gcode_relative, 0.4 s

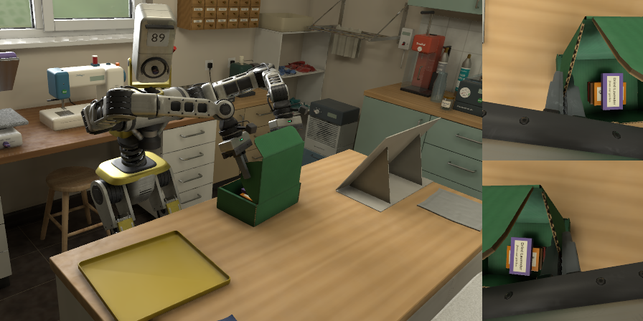R 569 -26 169, 47 13 -88, 28 -96 1, 2. L 549 221 171, 47 -9 -88, -20 -98 0, 2. Base. Camera 1374 -974 756, -61 69 -40, 72 69 8

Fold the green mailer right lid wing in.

T1 G91 G1 X-18.9 Y11.7 Z-13.3 A3.8 B-11.6 C-15.9 S0.0
T2 G91 G1 X-17.5 Y-16.2 Z-13.1 A-3.1 B-11.3 C17.5 S0.0
